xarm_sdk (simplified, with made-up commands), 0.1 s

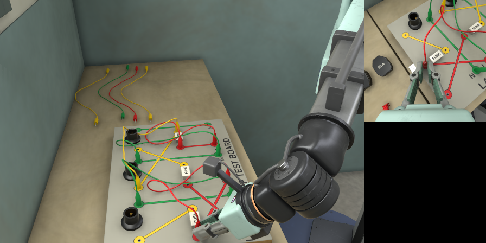R 273 580 31, 65 -2 -76, -3 -100 0, 10. Base. Camera 119 967 528, 38 -76 -53, -90 -44 -2
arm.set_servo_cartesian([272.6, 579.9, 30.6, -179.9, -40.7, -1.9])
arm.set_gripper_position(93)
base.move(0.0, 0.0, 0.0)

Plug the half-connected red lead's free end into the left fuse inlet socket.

arm.set_servo_cartesian([272.1, 579.6, 18.3, -180.1, -40.3, -1.8])
arm.set_gripper_position(0)
